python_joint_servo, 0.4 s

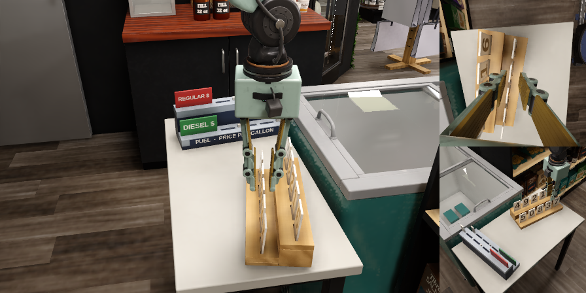R joints -3 43 98 0 39 -74, 836 38 158, 0 0 -100, -98 22 0, 28. Torso joints 159. Camera 646 -642 668, 12 84 -52, 99 -16 -2
arm.servo_j([-0.048, 0.749, 1.708, -0.005, 0.686, -1.300])
arm.gripper.move(0.028)
torso.move(0.159)

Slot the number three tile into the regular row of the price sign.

arm.servo_j([-0.049, 0.804, 1.718, -0.006, 0.621, -1.297])
